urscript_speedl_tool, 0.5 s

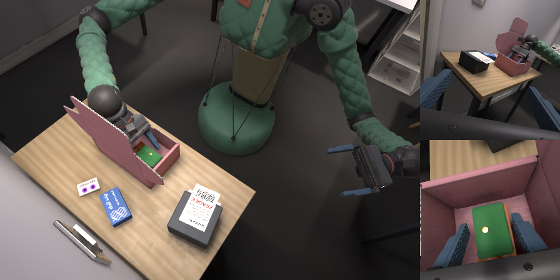R -136 736 372, 50 79 -36, -58 0 -82, 63. L 397 621 281, -99 7 -15, -16 -11 98, 110. Base. Camera 788, 7 86 51, 100 -8 0

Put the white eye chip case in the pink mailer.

speedl(in_tool([0.041, -0.003, -0.100, 0.02, 0.00, 0.01]), a=5) # right
rq_move(108) # right
speedl(in_tool([0.000, 0.000, 0.000, 0.00, 0.00, 0.00]), a=5) # left
rq_move(0) # left
set_base([0.000, 0.000, 0.000])
